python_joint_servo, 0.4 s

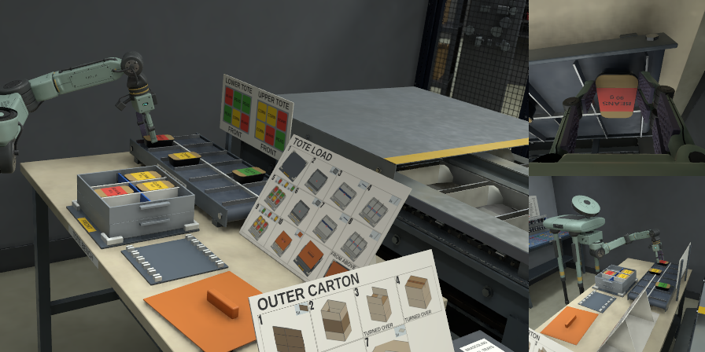R joints -71 98 71 94 -95 -94 -18, 756 203 923, 26 -3 -96, 12 99 0, 58. Torso joints 562. Base. Camera -78 -1677 1549, 54 77 -34, 84 -54 9
arm.servo_j([-1.247, 1.706, 1.232, 1.643, -1.652, -1.641, -0.314])
arm.gripper.move(0.058)
torso.move(0.562)
base.move(0.000, 0.000, 0.000)

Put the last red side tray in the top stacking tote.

arm.servo_j([-1.224, 1.768, 1.193, 1.651, -1.717, -1.684, -0.380])
arm.gripper.move(0.054)
